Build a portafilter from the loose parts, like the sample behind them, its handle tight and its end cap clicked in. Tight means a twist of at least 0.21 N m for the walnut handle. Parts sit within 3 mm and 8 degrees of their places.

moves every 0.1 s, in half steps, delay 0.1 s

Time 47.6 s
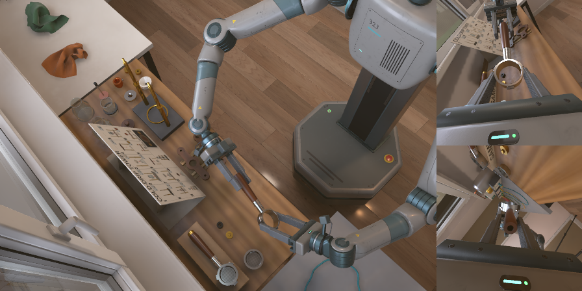C566 R494810350557522421556560557042e478767481 L513819322423543547563551558071e640805329

R502498502414468618500
R502498500416468617500
R502498502416468619500
R502496502416468619500
R502498502414468618500e522536496
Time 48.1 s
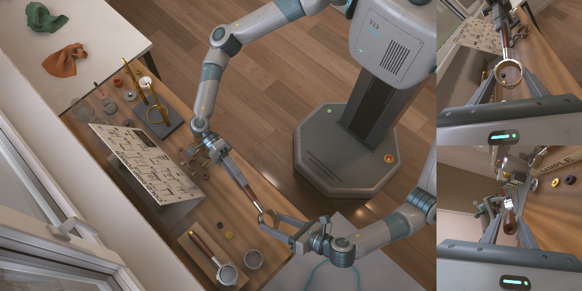C566 R494810350557523421470595505042e482777483 L513819322423543547563551558071e640805329

R502498502414466618500
R502498500414466618500
R502498500416468617500
R500498500416468617500
R502498502414468618500
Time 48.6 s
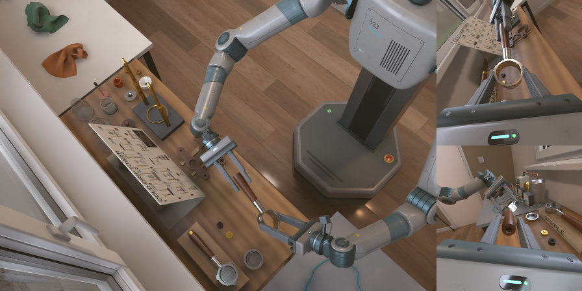C566 R494810350556522420418522448042e487785482 L513819322423543547563551558071e640805329

R502496502415468620500
R502498502415468620500
R502496502421470612500
R502498502445478579500
R502498502472488541468
